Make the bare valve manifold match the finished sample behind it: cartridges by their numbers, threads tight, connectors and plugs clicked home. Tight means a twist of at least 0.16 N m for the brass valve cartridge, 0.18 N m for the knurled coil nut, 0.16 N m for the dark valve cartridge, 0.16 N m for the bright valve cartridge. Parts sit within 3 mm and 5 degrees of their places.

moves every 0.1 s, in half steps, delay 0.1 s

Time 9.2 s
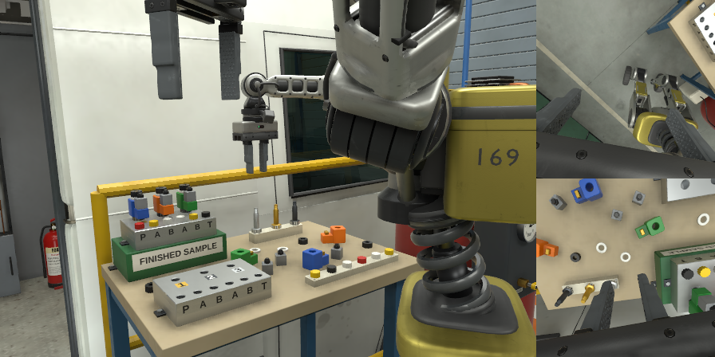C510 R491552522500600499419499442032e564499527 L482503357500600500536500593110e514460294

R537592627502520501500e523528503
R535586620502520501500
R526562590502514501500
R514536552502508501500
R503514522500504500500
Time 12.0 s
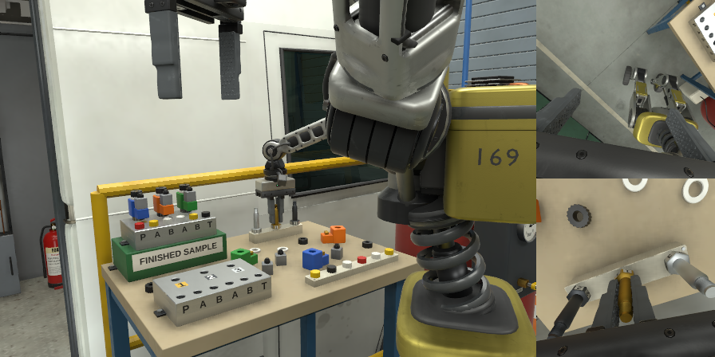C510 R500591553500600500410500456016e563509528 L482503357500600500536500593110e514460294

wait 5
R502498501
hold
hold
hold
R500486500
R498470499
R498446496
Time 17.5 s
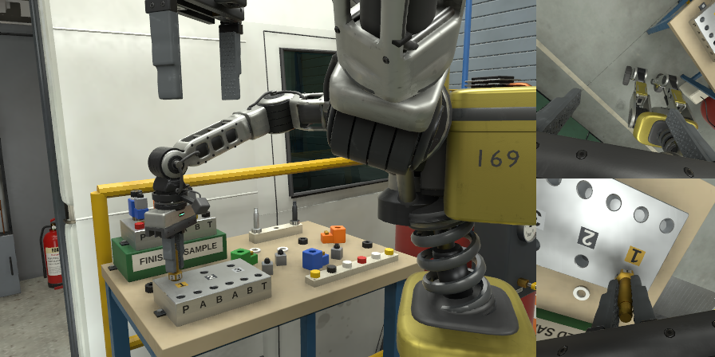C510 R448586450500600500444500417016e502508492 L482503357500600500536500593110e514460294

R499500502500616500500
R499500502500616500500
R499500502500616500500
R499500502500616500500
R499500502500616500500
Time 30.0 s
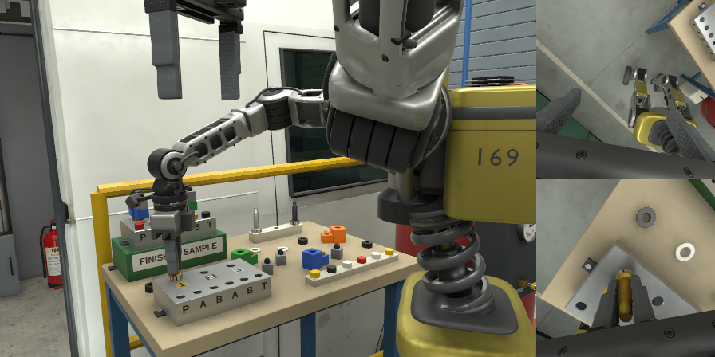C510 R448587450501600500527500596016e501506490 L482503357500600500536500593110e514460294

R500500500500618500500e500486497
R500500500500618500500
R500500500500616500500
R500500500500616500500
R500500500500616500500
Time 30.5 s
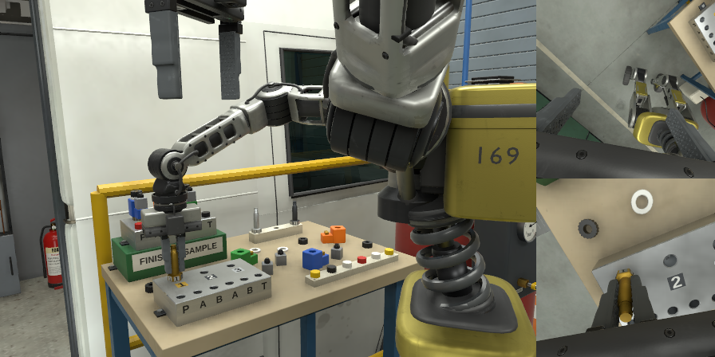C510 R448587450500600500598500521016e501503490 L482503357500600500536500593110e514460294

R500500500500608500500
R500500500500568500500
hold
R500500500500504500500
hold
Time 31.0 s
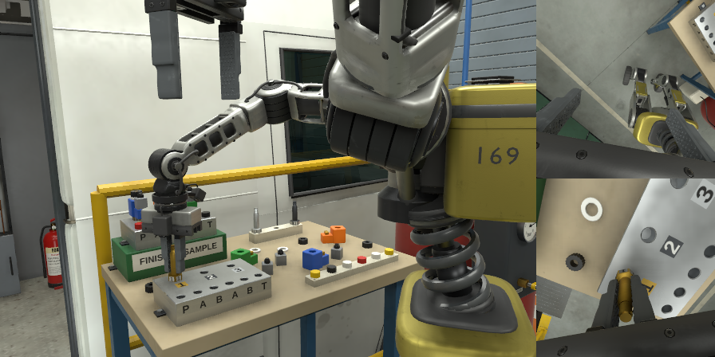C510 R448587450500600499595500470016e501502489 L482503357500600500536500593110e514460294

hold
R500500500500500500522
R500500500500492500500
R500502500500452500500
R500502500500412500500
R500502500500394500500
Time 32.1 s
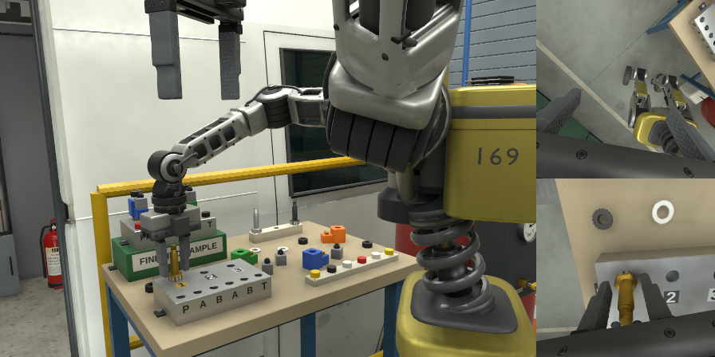C510 R448588450501600500557500582038e501506490 L482503357500600500536500593110e514460294

R499502502500390500500
R500504500500390500500
R501504498500388500500
R500504500500388500500
R500502500500388500500
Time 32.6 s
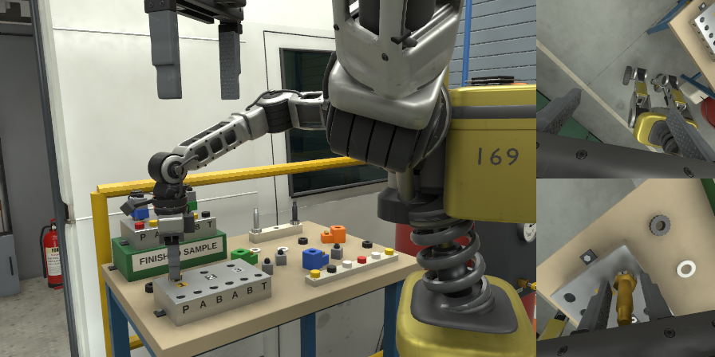C510 R448588450501600500459500591038e501509491 L482503357500600500536500593110e514460294

R500502500500388500500e500500500
R500504500500388500500
R500504500500390500500
R500502500500390500500
R500502500500388500500
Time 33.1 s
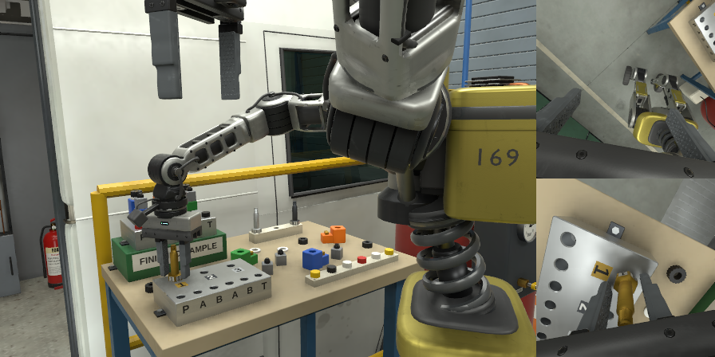C510 R448589450500600501401500512038e502510491 L482503357500600500536500593110e514460294

R500504500500388500500
R500504500500388500500
R500502500500390500500
R500502500500394500500e500498500
R500502500500422500500
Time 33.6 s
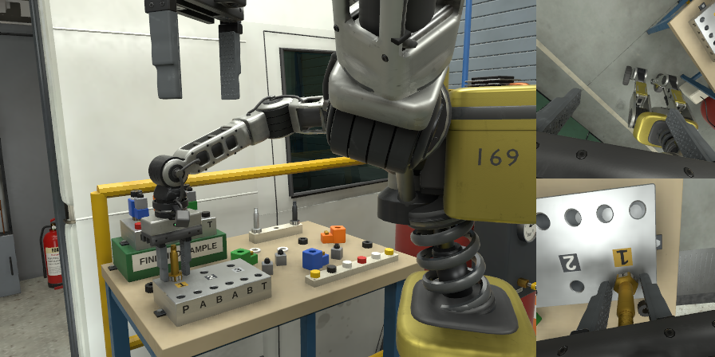C510 R448590450500600501438500421038e502511491 L482502357500600500536500593110e514460294

R500500500500454500487
R500500500500480500500
hold
hold
R500500500500550500497
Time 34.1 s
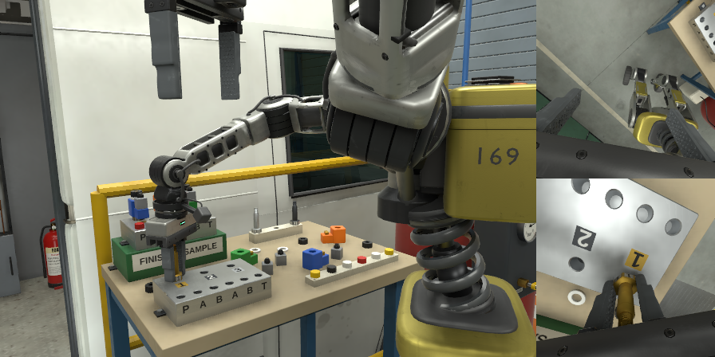C510 R448590450499600500465500406027e502511491 L482503357500600500536500593110e514460294

R500500500500598500500
R500500500500616500500
R500500500500618500500
R500500500500620500500e497492495
R500500500500620500500 Le500500500
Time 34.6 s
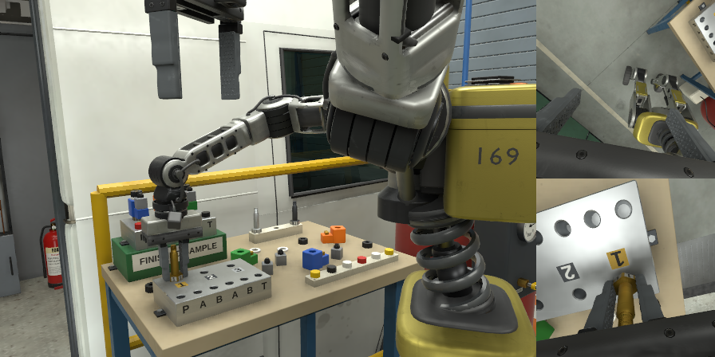C510 R448590450500600501405500469027e502510491 L482503357500600500536500593110e514459294

R500500500500618500500
R500500500500618500500
R500500500500618500500e498490499 Le500500500
R500500500500620500500
R500500500500620500500
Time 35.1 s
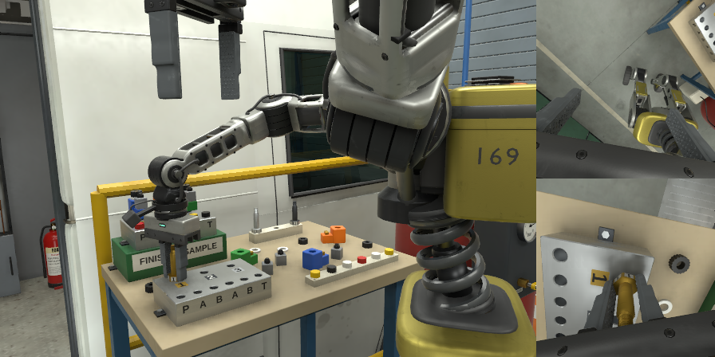C510 R448590450501600500429500570027e501509490 L482503357500600500536500593110e514460294

R500500500500618500500
R500500500500618500500
R500500500500620500500
R500500500500620500500e498488499
R500498500500616500500
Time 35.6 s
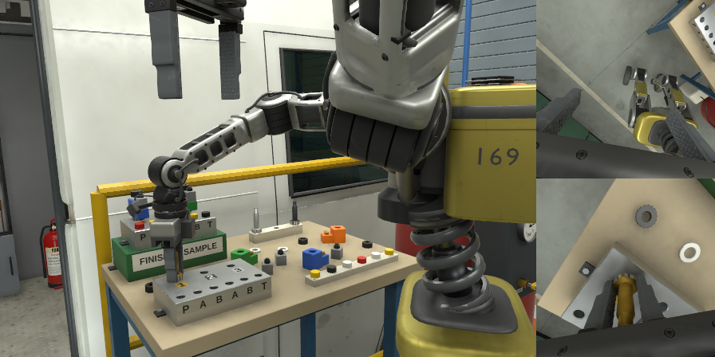C510 R448590450501600500531500595027e501508490 L482502357500600500536500593110e514460294

R500498500500598500500
R500498500500574500500
R500498500500542500500
R500500500500518500500
hold
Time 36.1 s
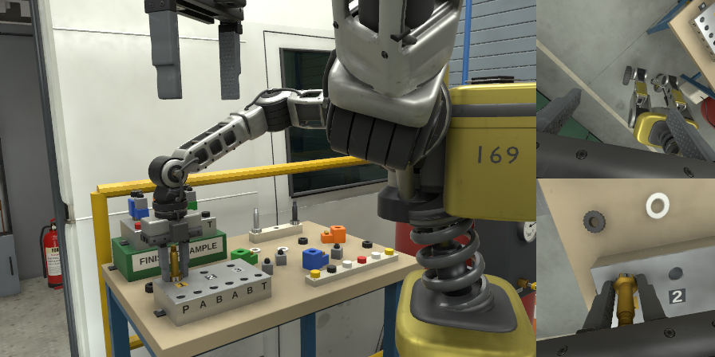C510 R448590450500600500582500557029e501507490 L482503357500600500536500593110e514460294

hold
R500498500500502500510
R500498500500502500508
hold
hold
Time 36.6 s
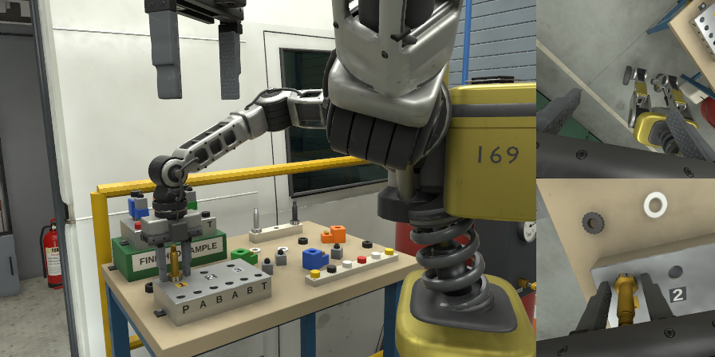C510 R448590450500600500583500556037e501507490 L482503357500600500536500593110e514460294

hold
hold
R500488500
R500470500
R500440500
R499420502
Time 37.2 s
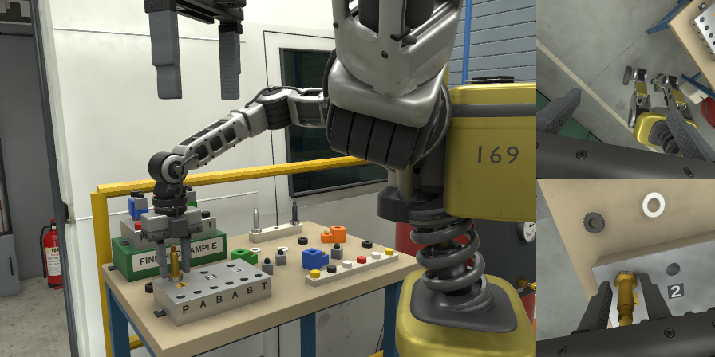C510 R448586450500600500583500556037e502503491 L482503357500600500536500593110e514460294

R502422504500498500500
R508442512500494500500
R526470541500478500500
R543490575500460500495
R558500600500448500500
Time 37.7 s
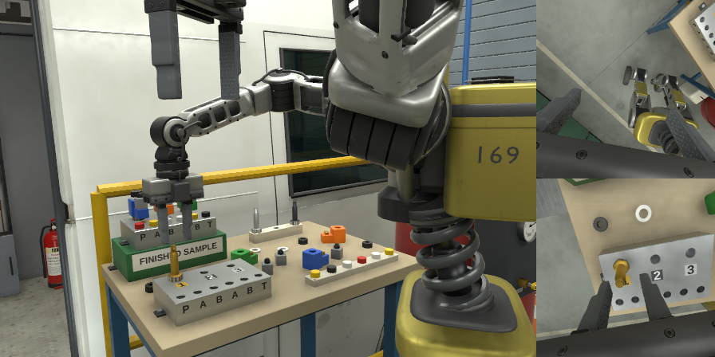C510 R451571456500600500576500565037e509496500 L482503357500600500536500593110e514460294

R565502611500442500500e580496579
R568500613501438498500e589496574
R568498613501438498500e596498566
R570500615500438500500
R570500615500438500500
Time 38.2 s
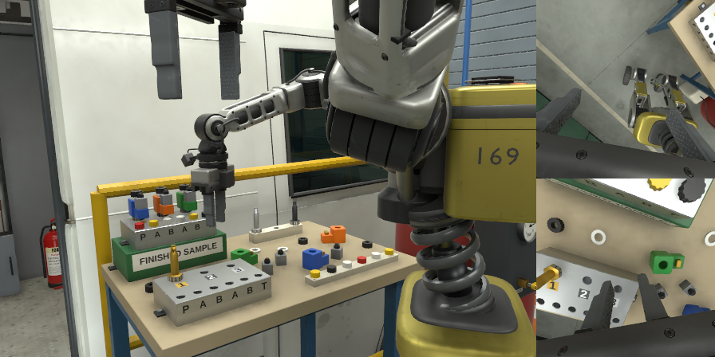C510 R469570486500600500531500595032e534496520 L482503357500600500536500593110e514460294

R569502616501438498500
R567500615501438498500
R567500615500438500500
R570500615500436500500e588514514
R570500615501436498500e576512507
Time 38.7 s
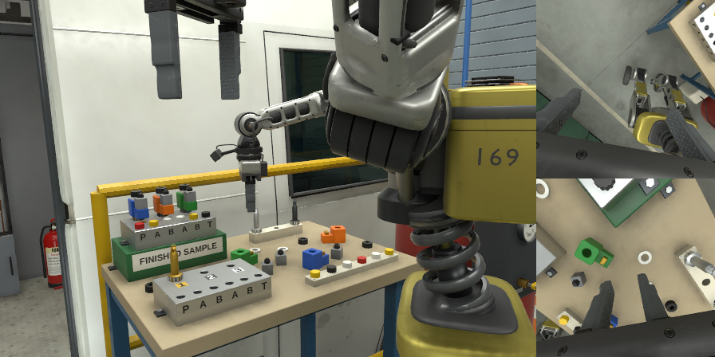C510 R488571517500600499475501597032e560500527 L482503357500600500536500593110e514460294

R568500613501438498500e567512502
R567504615500438500500
R569506616500436500500
R568510613503438500500
R563514604503442500500
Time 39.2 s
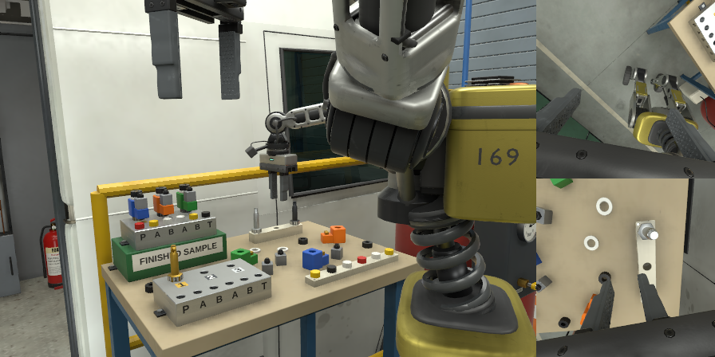C510 R506571548500600499426501567032e575505527 L482502357500600500536500593110e514460294

R546512577501456498500
R527508547500472500500
R509502520
R503500505
hold
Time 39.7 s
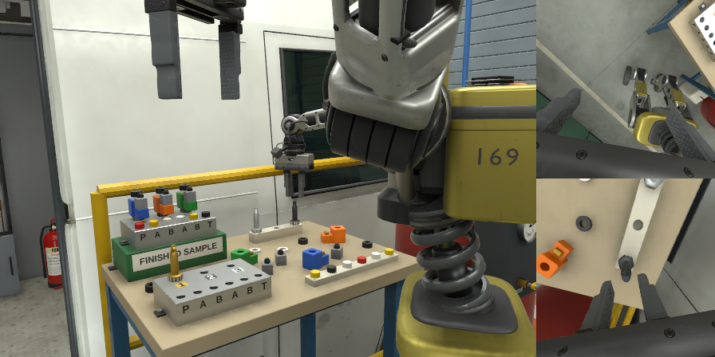C510 R515574563500600499410500544032e576506527 L482503357500600500536500593110e514460294

hold
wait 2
R498500499
R497500498
hold
hold
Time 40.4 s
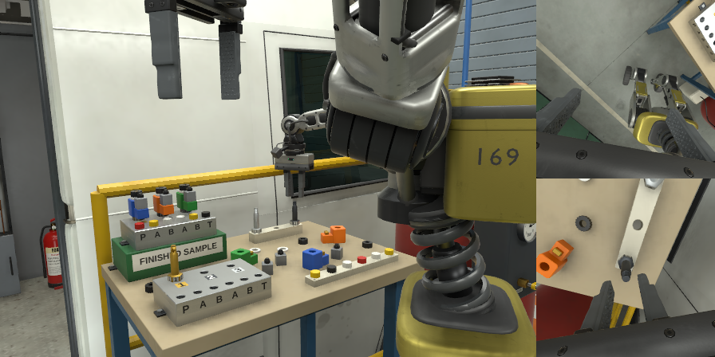C510 R515574563500600500410500544032e576506527 L482503357500600500536500593110e514460294

hold
R502520501
R502542501
R500556500
R499558502
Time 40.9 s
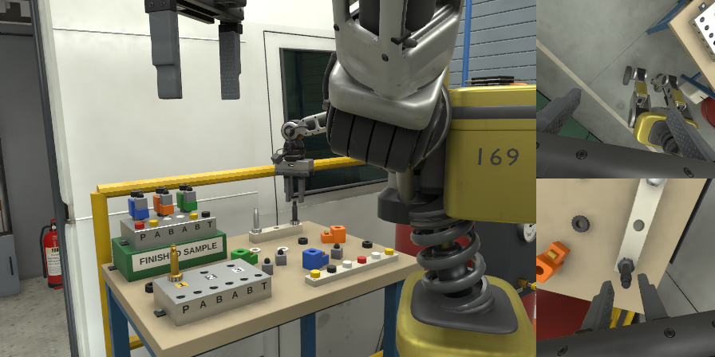C510 R515581563500600500410500544032e575507528 L482503357500600500536500593110e514460294

R499552502
R500542500
R500528500
R500514500
R500506500e499496502
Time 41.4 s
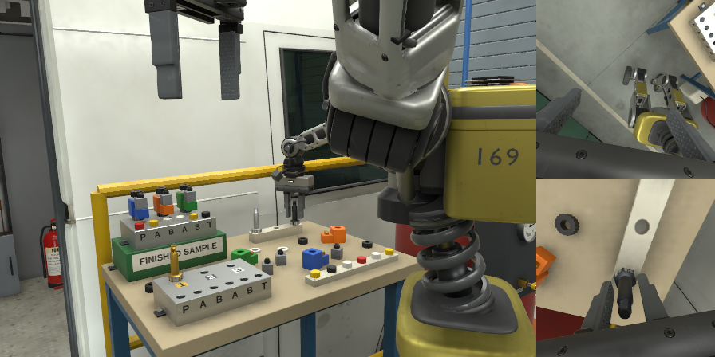C510 R515591563500600500410500544032e572509528 L482503357500600500536500593110e514460294

Re499494502
hold
R501500498501498498468
hold
R500500500500500500500
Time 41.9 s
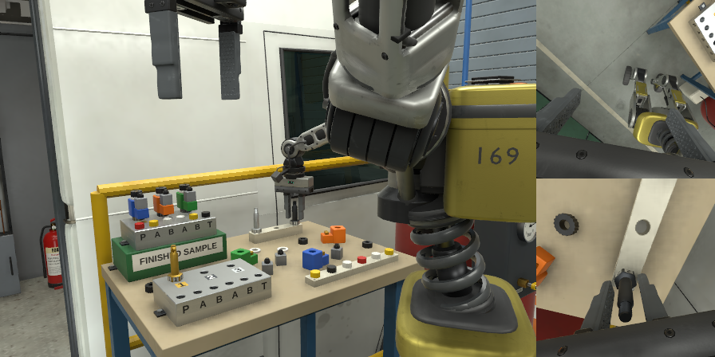C510 R515591563500600500410500543032e571508528 L482503357500600500536500593110e514460294

hold
hold
hold
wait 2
R500486500
R500470500
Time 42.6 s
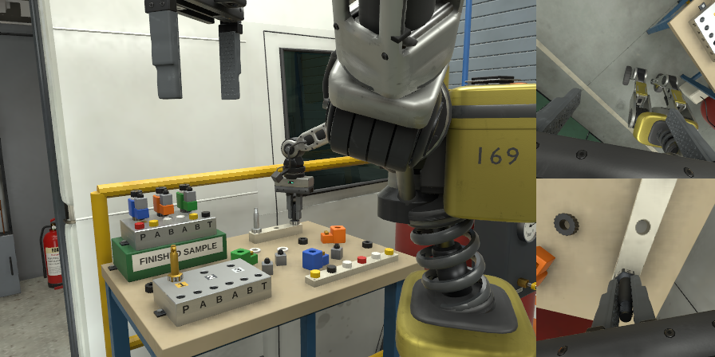C510 R515591563500600500410500544016e572508528 L482503357500600500536500593110e514460294

R498444496500498500500
R494428488500492500500
R477440456500474500500
R460468422500454500500
R446488398500438500500
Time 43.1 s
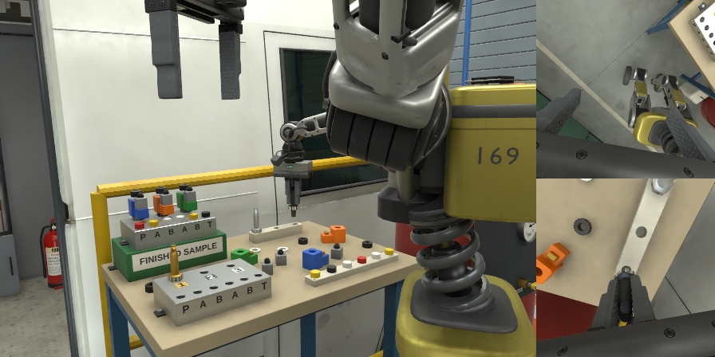C510 R511577556500600500405500531016e575506527 L482502358500600500536500593110e514460294

R439496387500430500500e470490502
R438500382498426499500e455482502
R438498382498426499500
R438498382500426500500
R440500380499428502500
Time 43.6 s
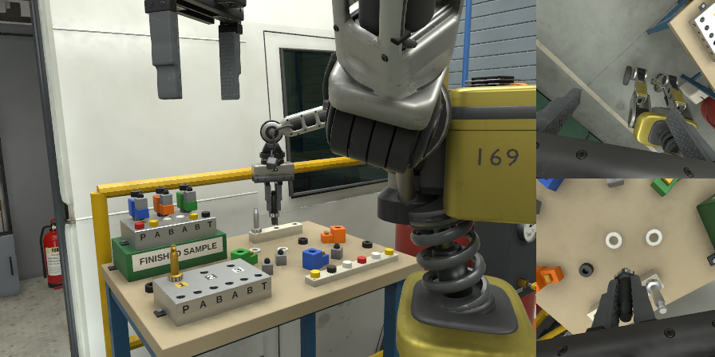C510 R495576526500600501406501466016e563502528 L482503357500600500536500593110e514460294

R440500380497428500500
R437500380498426499500e408484483
R437498380500426500500e400486474
R438498382499428502500e398490464
R438500382499428502500e401492457
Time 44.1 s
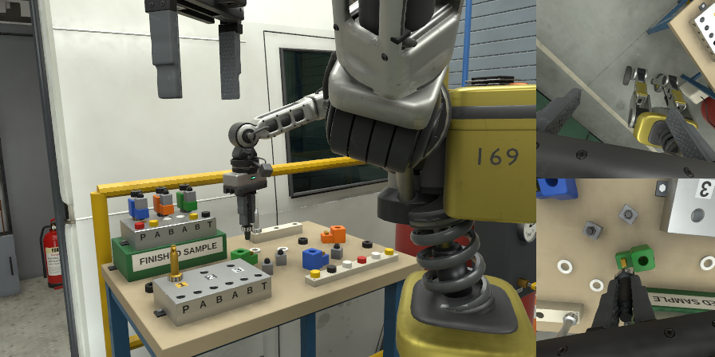C510 R479576493500600501450501414016e538499522 L482502357500600500536500593110e514460294

R437498383499428502500
R441498384500428500500
R444498391500432500500
R458500421500450500500
R475500452499470502500
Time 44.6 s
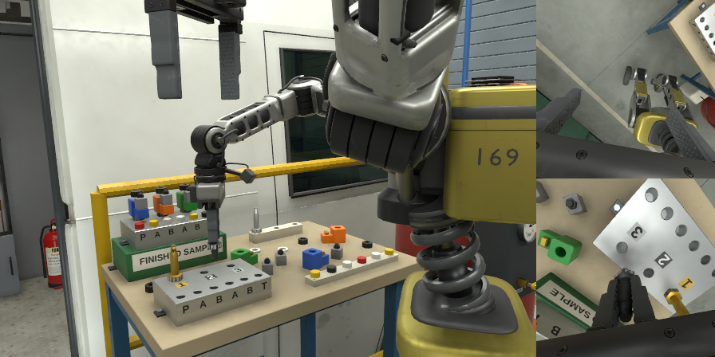C510 R463576463500600500512500401016e514500507 L482503357500600500536500593110e514460294

R488498480499488502500
hold
hold
hold
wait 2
R502500501
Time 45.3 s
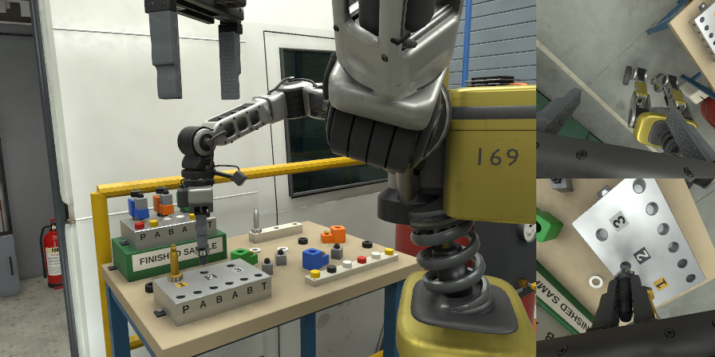C510 R461576459500600500521500402016e512501505 L482503357500600500536500593110e514460294

hold
R502498501
hold
hold
R500510500500496500500
R501520498500494500500
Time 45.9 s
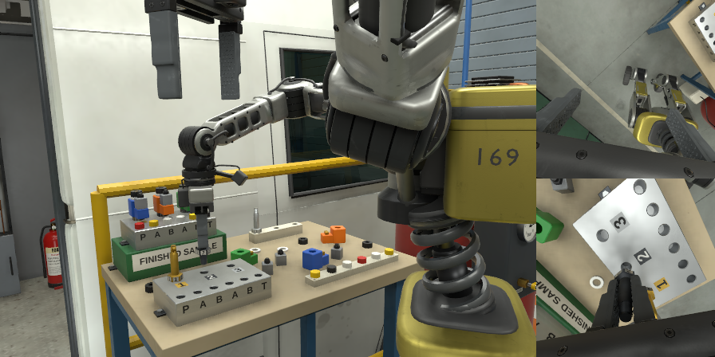C510 R461577459500600500522500402016e513501505 L482503357500600500536500593110e514460294

R501526498500496500500
R498524499500496500500
R500522500
R500522500
R500520500e497506498
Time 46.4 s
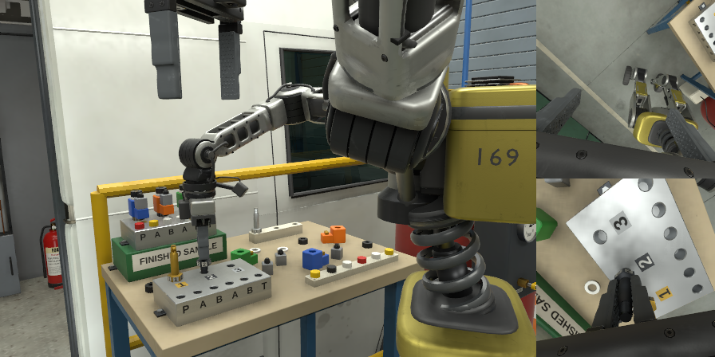C510 R461584459500600500524500403016e512505504 L482503357500600500536500593110e514460294

R500516500500508500500e497502498
R500508500500548500500e497498498 Le502502501
R500502500500592500500
R500502500500612500500
R500502500500616500500
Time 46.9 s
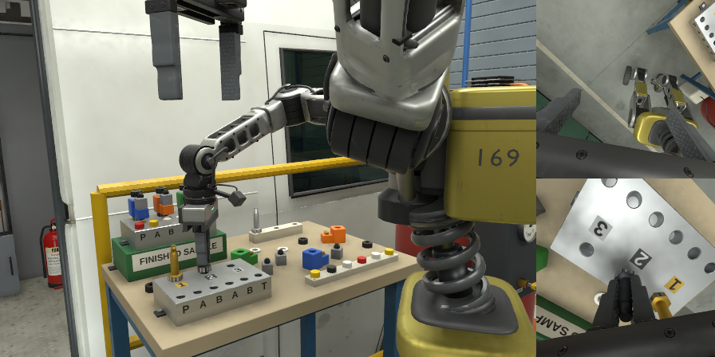C510 R461586459500600500469500405016e511505504 L482503357500600500536500593110e514460294

R500502500500616500500
R500502500500616500500e498496499
R500502500500616500500
R500502500500616500500
R500502500500616500500e498494496
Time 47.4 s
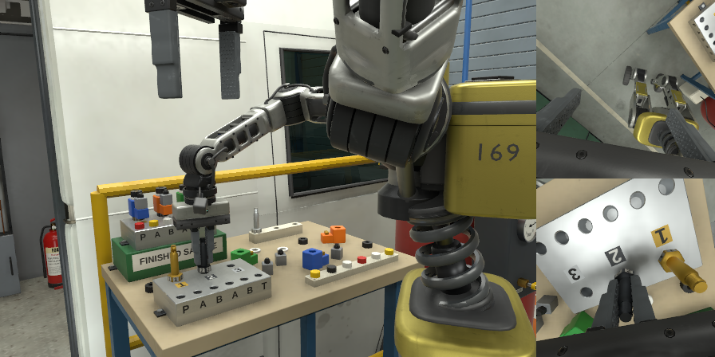C510 R461586459500600500402500482016e511504504 L482503357500600500536500593110e514459294

R502502501500616500500
R502502501500616500500
R502502501500616500500
R502502501500616500500
R502502501500616500500
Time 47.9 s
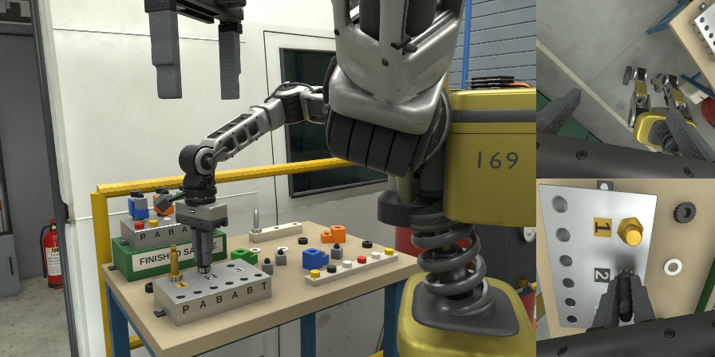C510 R461586459500600500437500578016e511503503 L482502357500600500536500593110e514461294

R502502501500616500500e498494499
R502502501500616500500
R502502501500616500500
R502502501500618500500e497490495
R500502500500618500500
